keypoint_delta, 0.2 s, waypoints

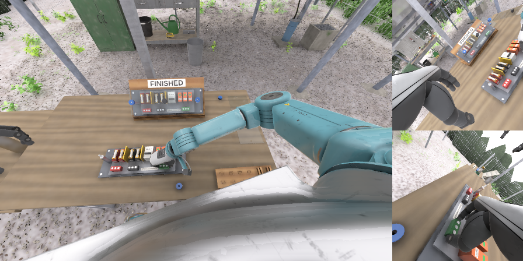R -138 555 181, -1 100 2, -100 -1 -4, 20, tips 16 25 124, 15 74 124, 7 45 63. L -488 324 135, 0 100 1, -21 1 -98, 66, tips 15 -6 124, 21 -88 125, 4 -87 125. Base. Head -18 57. Camera 588, 0 84 55, 100 0 0

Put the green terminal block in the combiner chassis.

R498513502485500499515500501t507553469i511444468m500500500 L498501501499499496501499505t500500500i500500500m500500500
